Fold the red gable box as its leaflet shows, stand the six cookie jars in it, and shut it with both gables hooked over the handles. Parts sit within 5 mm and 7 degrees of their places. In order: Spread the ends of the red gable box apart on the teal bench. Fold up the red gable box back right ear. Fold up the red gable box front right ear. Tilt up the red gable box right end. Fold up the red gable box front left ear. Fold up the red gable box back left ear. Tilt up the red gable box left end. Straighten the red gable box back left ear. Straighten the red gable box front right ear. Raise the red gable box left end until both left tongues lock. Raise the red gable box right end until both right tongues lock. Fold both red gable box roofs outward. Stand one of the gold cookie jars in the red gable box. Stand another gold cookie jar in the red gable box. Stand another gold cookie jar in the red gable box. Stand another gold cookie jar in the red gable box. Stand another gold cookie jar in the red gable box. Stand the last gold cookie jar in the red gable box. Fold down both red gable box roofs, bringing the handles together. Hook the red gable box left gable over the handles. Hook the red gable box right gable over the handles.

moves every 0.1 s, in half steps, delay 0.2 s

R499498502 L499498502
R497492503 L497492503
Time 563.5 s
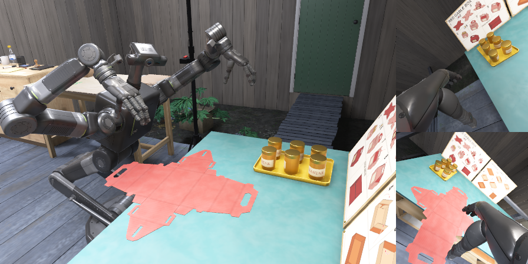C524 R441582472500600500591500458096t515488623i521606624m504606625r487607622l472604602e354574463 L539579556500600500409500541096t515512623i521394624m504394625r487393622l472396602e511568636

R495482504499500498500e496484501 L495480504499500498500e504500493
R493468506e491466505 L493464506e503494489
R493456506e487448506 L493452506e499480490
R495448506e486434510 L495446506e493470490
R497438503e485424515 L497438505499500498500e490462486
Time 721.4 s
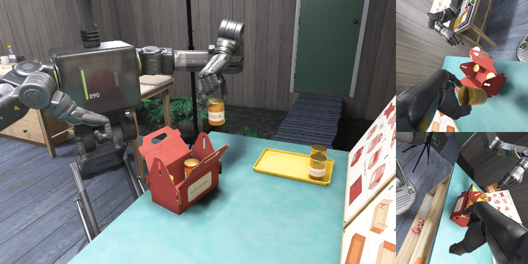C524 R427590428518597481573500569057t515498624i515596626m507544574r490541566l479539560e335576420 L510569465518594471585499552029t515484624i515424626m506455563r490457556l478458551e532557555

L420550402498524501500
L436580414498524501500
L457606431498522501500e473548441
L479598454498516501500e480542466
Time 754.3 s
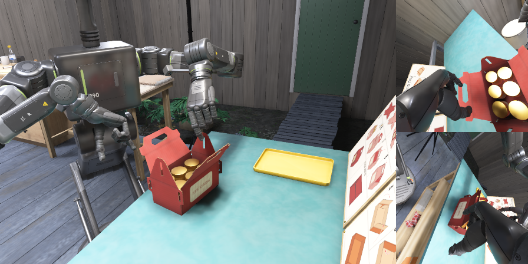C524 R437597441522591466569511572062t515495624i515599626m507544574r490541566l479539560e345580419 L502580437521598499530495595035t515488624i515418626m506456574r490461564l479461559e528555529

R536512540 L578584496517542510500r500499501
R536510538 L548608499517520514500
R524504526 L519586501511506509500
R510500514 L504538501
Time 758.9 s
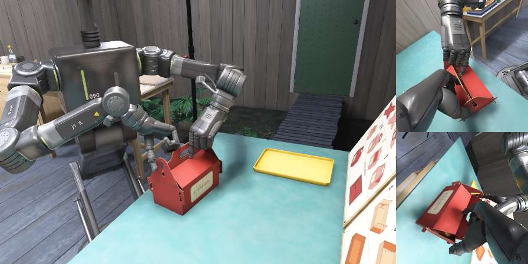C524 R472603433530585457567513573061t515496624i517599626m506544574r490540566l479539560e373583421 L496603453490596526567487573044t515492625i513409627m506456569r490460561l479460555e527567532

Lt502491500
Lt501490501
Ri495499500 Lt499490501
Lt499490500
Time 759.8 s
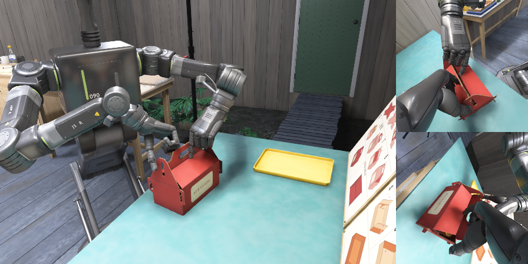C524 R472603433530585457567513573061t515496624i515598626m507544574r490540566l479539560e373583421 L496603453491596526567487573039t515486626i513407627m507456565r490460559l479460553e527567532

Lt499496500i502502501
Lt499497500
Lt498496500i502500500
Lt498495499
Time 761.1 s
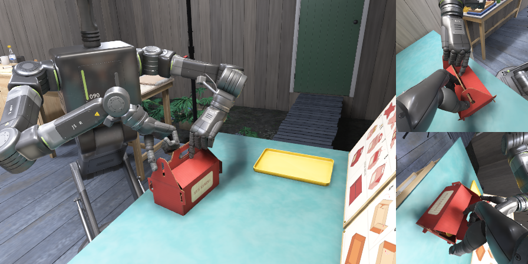C524 R472603433530585457567514573061t515496624i515599625m507544574r490540566l479539560e373583421 L496603453490596526567487573027t513475627i513410627m507456565r490460559l479460553e527567532

Ri496499500
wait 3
Rt502507501i498500500
Rt502512502
hold
Rt501511501
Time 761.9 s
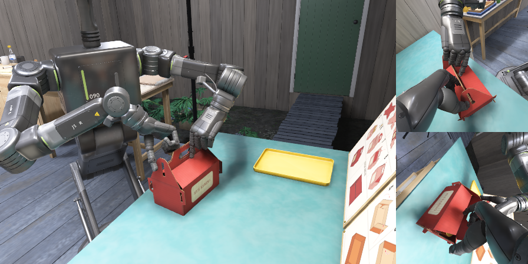C524 R472603433530585457567513573057t516499625i515598626m507544574r490540566l479539560e373583421 L496603453490596526567487573026t513475626i513411628m507456565r490460559l479460553e527567532

Rt501510501
Rt500510501
Rt500510500
Rt500510500
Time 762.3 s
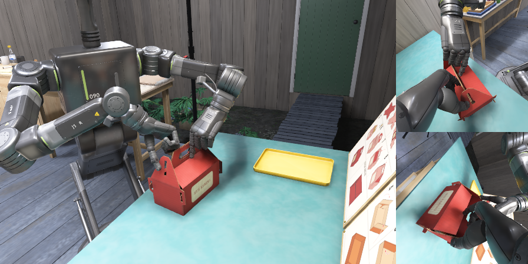C524 R472603433530585457567513573045t517512627i515599626m507544574r490540566l479539560e373583421 L496603453490596526567487573026t513475626i513411628m507456565r490460559l479460553e527567532

Rt501510500
Rt500508500
Rt500504500
hold
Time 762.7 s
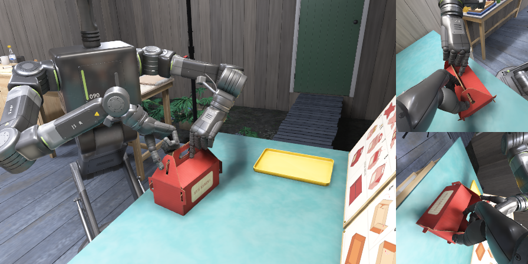C524 R472603433530585457567513573035t517522627i515599626m507544574r490540566l479539560e372583421 L496603453490596526567487573026t513475626i513411628m507456565r490460559l479460553e527567532

hold
R495486504t500501500i499500500 L503490497t500498500i501501501
R485474506499500498500t500501500i500501500 L511476495499500498500t500501500i500499500
R460452512502500499500i500499500 L530448497491500490500
R432438515503500503500t499490500 L549424511485502484500t500504500i499494499m500500501r500500501l500500501
R411432509506502505500t498481499i500499500 L562418536482504482500t501512499i501490498m500500505r500500502l500501502e518456549
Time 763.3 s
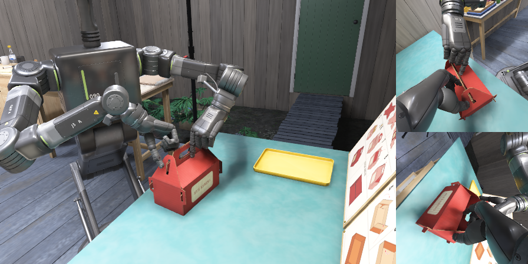C524 R472601433531585457567513573034t517523627i515599626m507544574r490540566l479539560e372582421 L497602453490596526567487573025t513475626i513412628m507456565r490460559l479460553e527566531

R400442500506502507500t498479499 L568430562485504484500t502520498i502488497m500500506r500499504l501502503
R395450489506502507500t499484498 L569446582488502487500t502524498i502490497m500500506r500499504l501502503
R394456485507500509500t500490498 L569454586490502488500t501519499i501493498m500500504r500500504l500500502
R393458483507500509500 L569456588491502490500l500500502
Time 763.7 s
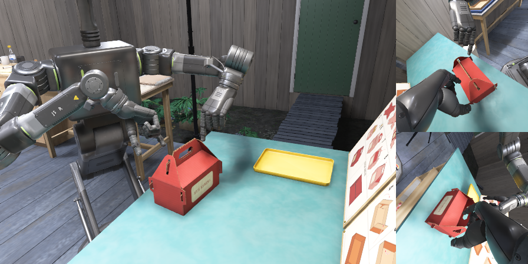C524 R457590435529586459567513573050t515506627i515598626m507544574r490540566l479539560e362577418 L508588458500599517567487573042t514487626i514402626m507457570r490460561l479461555e530559539

R399462483507502509500t500496499 L565458581493502490500r500500502
R430472487 L541470557i500498499m500500501l500500502
R467486495 L515486525
L501496504500500500500t500499500l500499501
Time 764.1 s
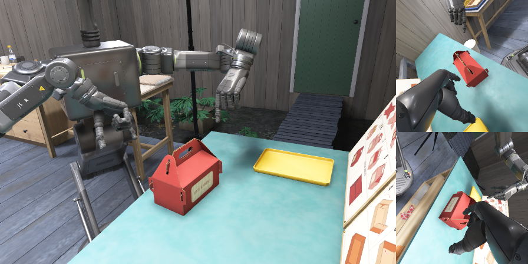C524 R438583432524589462567513573060t515497625i515598626m507544574r490540566l479539560e347573417 L522580474508599510567487573064t515505625i515396624m507457573r490460565l479462558e532556556

hold
Lr500500501
hold
Li500498499
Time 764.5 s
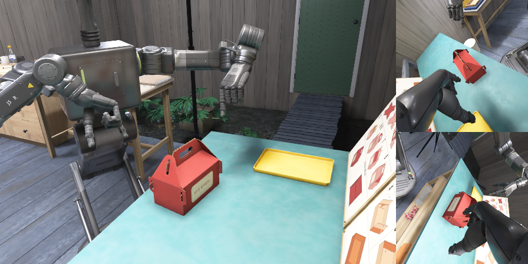C524 R434581431523590462567513573061t515495625i515598626m507544574r490540566l479539560e344572417 L524579477509599509567487573062t515505625i515399625m507457574r490460565l479461559e532556559

R496498501 Li500499500
Li500499500
Li500501500
Li500503500
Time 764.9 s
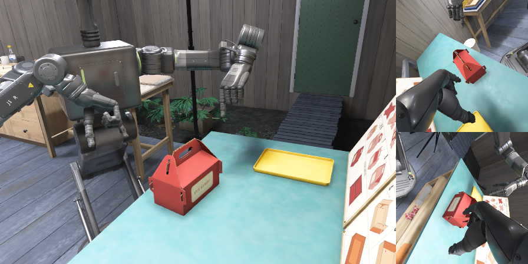C524 R434581431523590462567513573061t515495625i515598626m507544574r490540566l479539560e344572417 L524579477509599510567487573061t515505625i515400625m507457574r490460566l479461559e532556559

hold
hold
hold
hold
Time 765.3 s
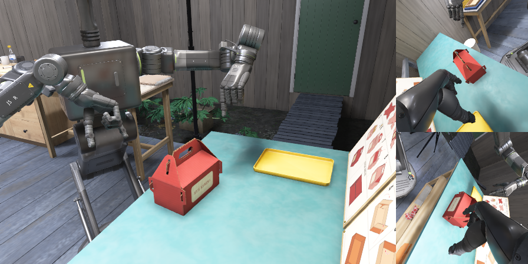C524 R434581431523590462567513573061t515495625i515598626m507544574r490540566l479539560e344572417 L524579477509599510567487573058t515504625i515405627m507457574r490460566l479461559e532556559

hold
hold
hold
hold
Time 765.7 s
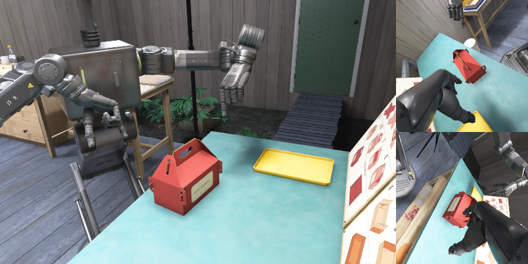C524 R434581431523590462567513573061t515495625i515598626m507544574r490540566l479539560e344572417 L524579477509599510567487573058t515504625i515406627m507457574r490460566l479461559e532556559

done
